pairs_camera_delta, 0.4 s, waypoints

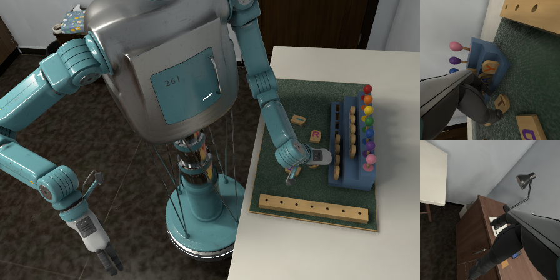R -258 280 914, 12 62 77, 52 62 -58, 96, tips 15 -12 123, 21 106 124, 4 106 125. L 362 68 1232, 11 10 99, -99 6 10, 25, tips 15 -19 124, 15 -74 125, 6 -44 74. Camera 1086, -12 -62 -77

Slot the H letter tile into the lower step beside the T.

L: position x=+3 y=+14 z=+19 grip=+3 thumb thumb_x=+0 thumb_y=+2 thumb_z=+0 index index_x=+0 index_y=-2 index_z=+0 middle middle_x=+0 middle_y=+0 middle_z=+0
